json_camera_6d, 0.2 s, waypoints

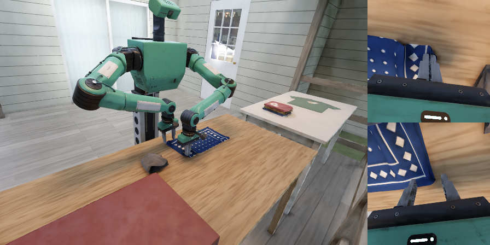R -84 95 1040, 1 86 51, -78 32 -53, 50. L 20 163 972, -4 88 46, -78 26 -57, 2. Base. Camera 1391, 7 -90 -44
{"right": {"position": [-0.084, 0.095, 1.040], "rotation": [0.623, 0.393, -0.676, -0.782, 0.323, -0.533], "gripper": 0.050}, "left": {"position": [0.020, 0.163, 0.972], "rotation": [0.626, 0.386, -0.677, -0.778, 0.263, -0.570], "gripper": 0.002}, "base": [0.000, 0.000, 0.000]}

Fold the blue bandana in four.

{"right": {"position": [-0.084, 0.095, 1.040], "rotation": [0.623, 0.393, -0.676, -0.782, 0.323, -0.533], "gripper": 0.050}, "left": {"position": [0.020, 0.163, 0.972], "rotation": [0.627, 0.386, -0.677, -0.778, 0.263, -0.570], "gripper": 0.000}, "base": [0.000, 0.000, 0.000]}
